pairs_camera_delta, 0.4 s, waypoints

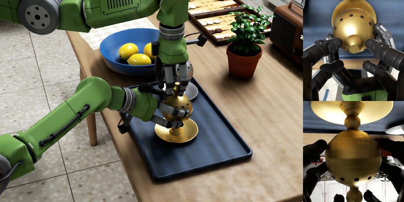R 56 22 1116, 75 15 65, -51 -49 71, 71, tips 19 -43 146, 18 43 147, -18 44 146, -18 -44 146. L 49 -35 1079, 1 81 58, 27 56 -79, 30, tips 18 23 147, 18 -23 147, -18 -22 147, -18 22 146. Camera 754, -1 -82 -58

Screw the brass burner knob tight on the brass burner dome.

R: position x=+0 y=+0 z=+0 rotation rx=-0.1 ry=-0.1 rz=+0.0 grip=-1 thumb thumb_x=+0 thumb_y=+1 thumb_z=+0 index index_x=+0 index_y=+0 index_z=-1 middle middle_x=+0 middle_y=-40 middle_z=-10 ring ring_x=+0 ring_y=+40 ring_z=-10 | L: position x=+0 y=+1 z=+0 rotation rx=+0.0 ry=+0.6 rz=+0.5 grip=-22 thumb thumb_x=+0 thumb_y=-6 thumb_z=-1 index index_x=+0 index_y=+8 index_z=-1 middle middle_x=+0 middle_y=+9 middle_z=-1 ring ring_x=+0 ring_y=-7 ring_z=-1
